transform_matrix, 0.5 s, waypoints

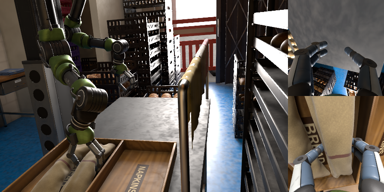R 312 -453 34, 11 0 -99, 99 3 11, 51, tips 0 -34 145, 12 33 147, -12 35 146. L 225 199 122, 39 -11 -91, -88 23 -41, 43, tips 0 31 145, 12 -30 147, -12 -30 146. Base. Camera 716 -1063 470, -29 91 -29, 96 28 -8
right matrix: -0.031 0.993 0.110 0.312 1.000 0.031 0.001 -0.453 -0.002 0.110 -0.994 0.034; gripper: 0.051; thumb: 0.000 -0.034 0.145; index: 0.012 0.033 0.147; middle: -0.012 0.035 0.146
left matrix: -0.255 -0.883 0.394 0.225 -0.967 0.231 -0.109 0.199 0.005 -0.409 -0.913 0.122; gripper: 0.043; thumb: 0.000 0.031 0.145; index: 0.012 -0.030 0.147; middle: -0.012 -0.030 0.146
base: 0.000 0.000 0.000

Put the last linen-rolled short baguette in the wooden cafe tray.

right matrix: -0.030 0.998 0.061 0.306 1.000 0.030 0.005 -0.453 0.003 0.061 -0.998 0.032; gripper: 0.036; thumb: 0.000 -0.014 0.140; index: 0.012 0.017 0.143; middle: -0.012 0.018 0.143
left matrix: -0.255 -0.883 0.394 0.225 -0.967 0.230 -0.109 0.199 0.005 -0.409 -0.912 0.122
